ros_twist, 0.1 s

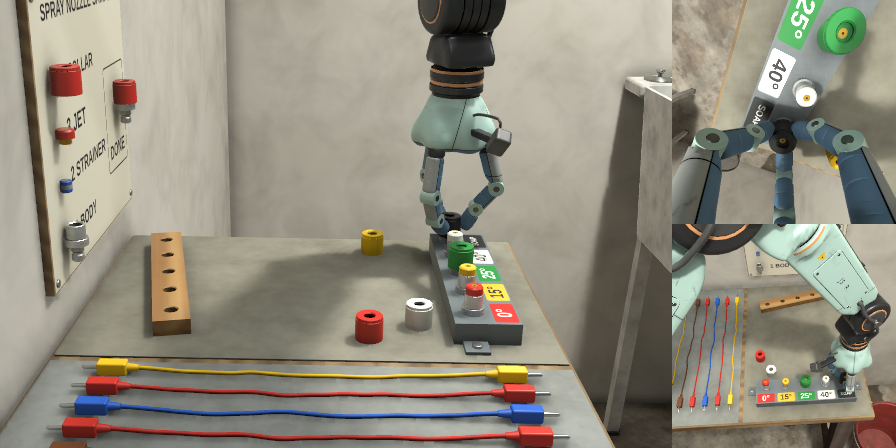R 297 -387 50, -1 -3 -100, 99 12 -1, 19, tips 0 -19 145, 15 8 146, -15 9 146. Camera 229 575 373, 19 -92 -33, -98 -21 2

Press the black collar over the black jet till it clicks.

twist: {linear: {x: 0.001, y: -0.003, z: -0.026}, angular: {x: 0.00, y: 0.00, z: 0.00}}
gripper: {position: 0.020}
thumb: {thumb_x: 0.000, thumb_y: 0.000, thumb_z: 0.000}
index: {index_x: 0.000, index_y: 0.000, index_z: 0.000}
middle: {middle_x: 0.000, middle_y: 0.000, middle_z: 0.000}
